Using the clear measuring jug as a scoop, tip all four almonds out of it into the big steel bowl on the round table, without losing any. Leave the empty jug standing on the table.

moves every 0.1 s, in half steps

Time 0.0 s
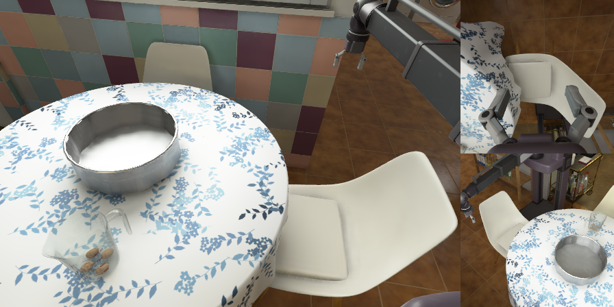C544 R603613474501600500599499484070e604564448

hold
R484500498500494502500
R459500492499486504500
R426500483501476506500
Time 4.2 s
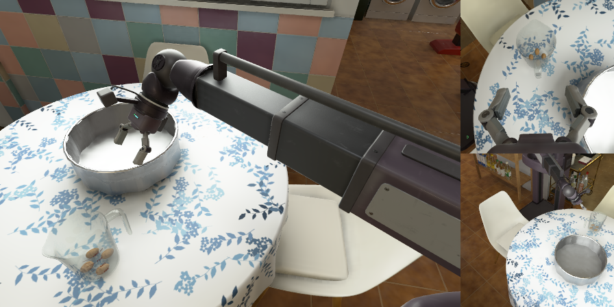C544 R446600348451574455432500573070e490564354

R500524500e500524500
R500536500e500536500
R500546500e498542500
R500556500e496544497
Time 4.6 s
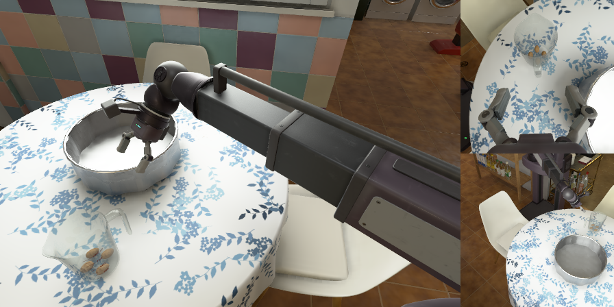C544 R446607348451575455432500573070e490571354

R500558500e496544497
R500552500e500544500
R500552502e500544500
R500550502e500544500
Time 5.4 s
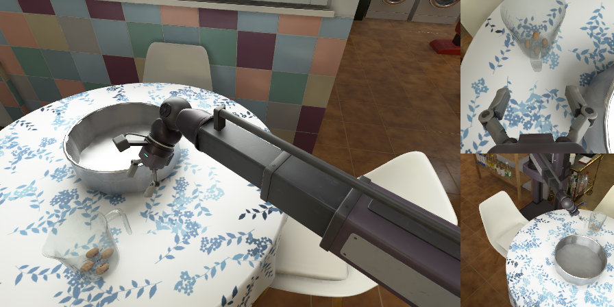C544 R446628348452576456432500573070e489591354

R500550500e500544500
R500550500e500544500
R500552500e500544500
R500548500e500544500
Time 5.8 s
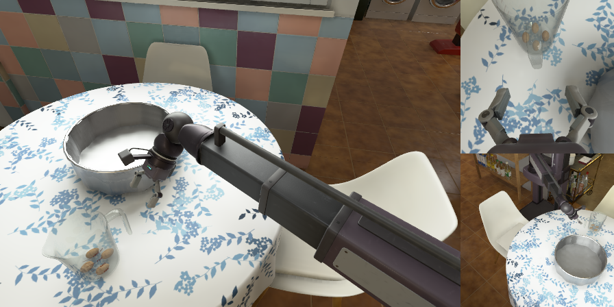C544 R446638348452576456432500573070e489601354

R500540500e504544503
R500528500e504532503
R500512500e502514502
hold
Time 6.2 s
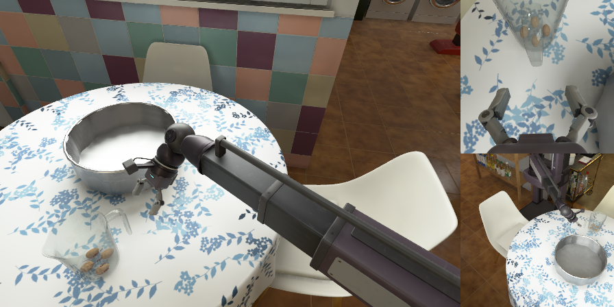C544 R446644348451574455432500573070e490608354

hold
hold
R480502483
R461504464502498498500
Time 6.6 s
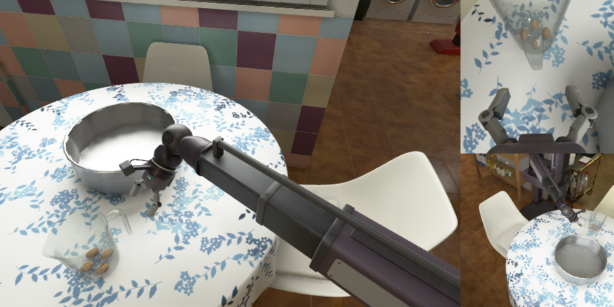C544 R443644346451575455432500573070e488608353

R454504455503498496500
R456502457
R461502464502500498500
R468502471
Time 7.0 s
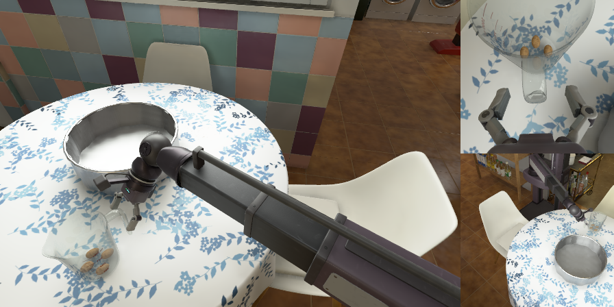C544 R434645337453577456431500573070e479608345

R477500478
R484500484
R491500491
hold
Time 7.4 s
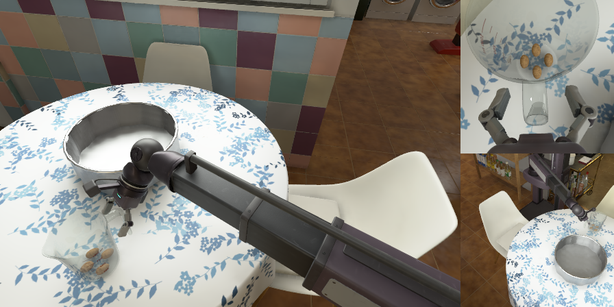C544 R431645334453577456431500573070e475608342

hold
R502500500500500500460
R502500500500500500460
R500500502500500500460
R500500502500500500460
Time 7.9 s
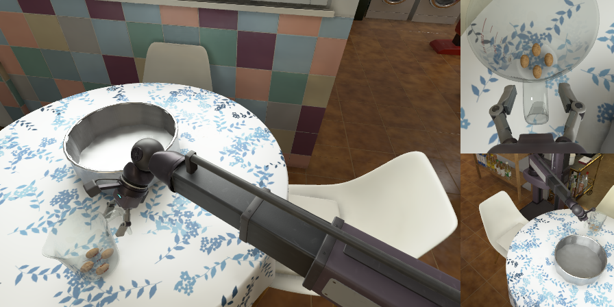C544 R431645334453577456431500573049e475608342

R500500500500500500460
R500500500500500500464
R500500500
hold
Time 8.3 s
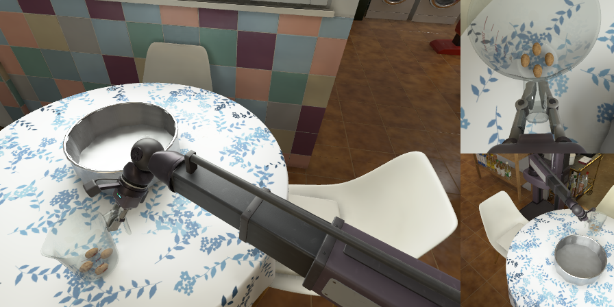C544 R431645334453577456431500573006e475608342

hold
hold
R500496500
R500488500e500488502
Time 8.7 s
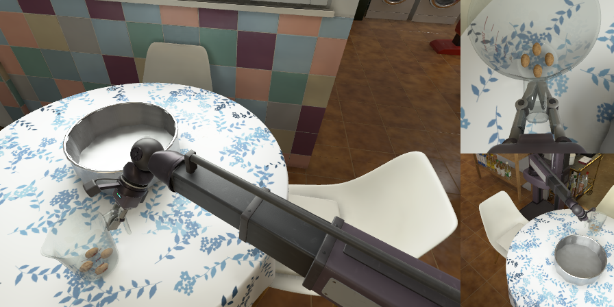C544 R431645334453577456431500573006e475607342

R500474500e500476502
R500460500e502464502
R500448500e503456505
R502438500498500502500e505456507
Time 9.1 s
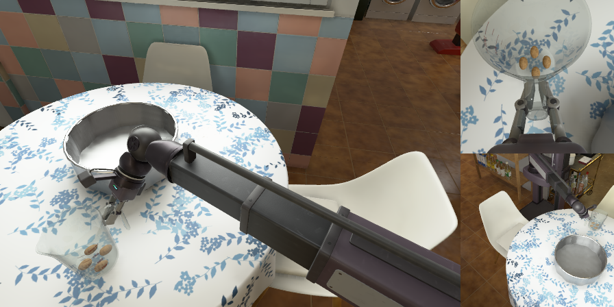C544 R431636334453576456431500573010e475600342

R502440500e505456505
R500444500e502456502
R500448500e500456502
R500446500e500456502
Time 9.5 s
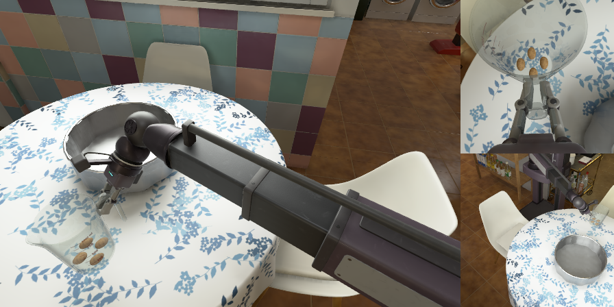C544 R431626334452575455431500573010e476590343

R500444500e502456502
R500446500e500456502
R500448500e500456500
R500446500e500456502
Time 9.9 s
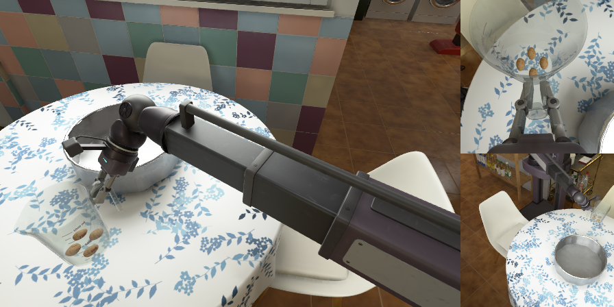C544 R431616334452575455431500573010e476580343

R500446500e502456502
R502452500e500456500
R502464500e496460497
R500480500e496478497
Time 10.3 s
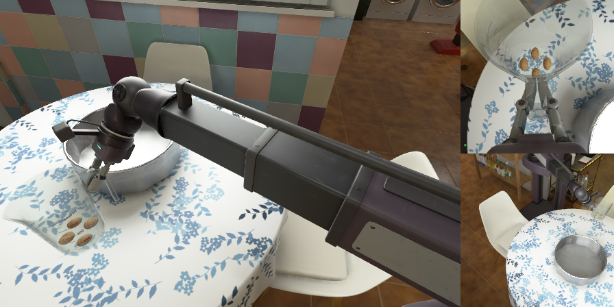C544 R431607334453576456431500573006e476571342

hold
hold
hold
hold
